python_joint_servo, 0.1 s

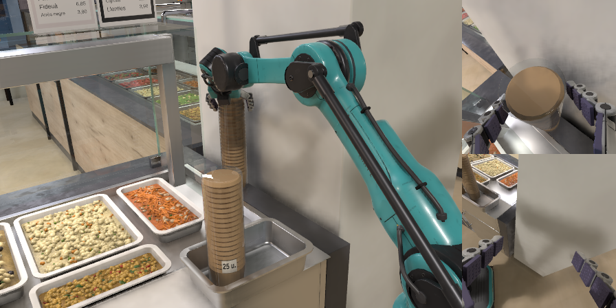R joints 7 -3 100 49 74 97, 522 -54 1287, 36 68 -64, 91 -41 8, 116. L joints 39 52 98 36 52 131, 776 625 1162, 77 3 -64, 4 -100 1, 94. Torso joints 210. Camera -462 355 1523, 90 21 -38, 20 -98 -5
right.servo_j([0.130, -0.061, 1.753, 0.851, 1.296, 1.699])
right.gripper.move(0.116)
left.servo_j([0.676, 0.902, 1.718, 0.627, 0.905, 2.283])
left.gripper.move(0.094)
torso.move(0.210)

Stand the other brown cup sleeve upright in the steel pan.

left.servo_j([0.676, 0.902, 1.717, 0.627, 0.905, 2.283])
